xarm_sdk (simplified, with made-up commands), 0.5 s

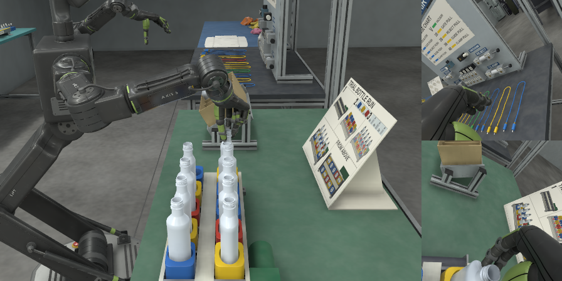R 442 -489 215, -1 2 -100, 70 71 0, 16, tips 15 32 124, 24 63 125, 6 62 125, -10 43 56, -22 42 51. L 374 413 337, 30 11 -95, -89 -32 -31, 96, tips 15 12 123, 21 -106 124, 4 -106 125, -13 -107 122, -28 -104 102. Base. Camera 158 -1523 654, 21 90 -39, 97 -23 -2
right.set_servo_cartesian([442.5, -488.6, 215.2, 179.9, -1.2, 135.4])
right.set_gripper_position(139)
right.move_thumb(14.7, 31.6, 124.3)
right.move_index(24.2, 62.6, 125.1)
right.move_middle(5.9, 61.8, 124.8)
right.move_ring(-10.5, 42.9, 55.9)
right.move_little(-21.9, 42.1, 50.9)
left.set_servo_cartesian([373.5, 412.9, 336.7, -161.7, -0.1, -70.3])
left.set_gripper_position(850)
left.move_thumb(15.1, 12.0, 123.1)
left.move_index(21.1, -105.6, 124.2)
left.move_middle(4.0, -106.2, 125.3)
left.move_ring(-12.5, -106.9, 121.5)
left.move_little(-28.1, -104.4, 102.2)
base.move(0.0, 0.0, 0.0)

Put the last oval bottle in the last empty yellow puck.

right.set_servo_cartesian([442.3, -489.1, 213.7, 180.0, -1.2, 135.4])
right.set_gripper_position(228)
right.move_thumb(14.8, 25.4, 124.1)
right.move_index(24.0, 68.5, 125.1)
right.move_middle(6.0, 67.4, 124.5)
right.move_ring(-10.7, 43.3, 55.6)
right.move_little(-21.2, 41.2, 51.6)
left.set_servo_cartesian([373.5, 413.0, 336.6, -161.7, 0.0, -70.3])
